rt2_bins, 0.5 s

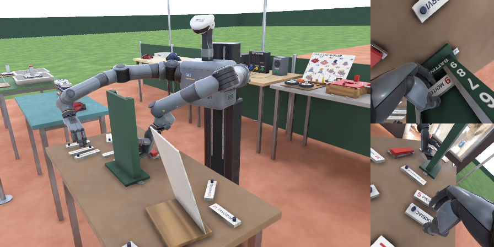R 652 -357 52, -1 -1 -100, 26 96 -1, 45, tips 16 16 124, 26 77 125, 6 77 125, -13 40 67. L 629 -7 89, 96 -28 1, -1 1 100, 32, tips 17 -22 124, 26 -72 125, 6 -70 124, -14 -42 56. Base. Camera 1345 895 612, -73 -60 -34, -63 78 -3

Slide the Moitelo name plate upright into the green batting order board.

0 128 128 128 128 128 128 136 128 128 128 128 128 128 128 128 128 128 128 128 124 129 123 128 128 130 162 128 128 128 128 128 128 128 126 128 128 128 128 128 128 128
